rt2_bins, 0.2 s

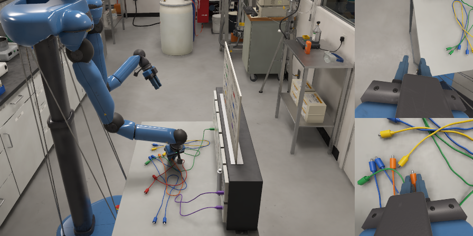R 446 -136 18, -17 48 -86, 94 34 0, 14. L 408 353 222, 45 -21 -87, -42 -91 0, 28. Base. Camera 366 -1627 1094, 7 87 -49, 100 -9 -3

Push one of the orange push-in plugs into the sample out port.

0 128 128 129 128 128 128 255 128 128 128 128 128 128 180 128 128 128
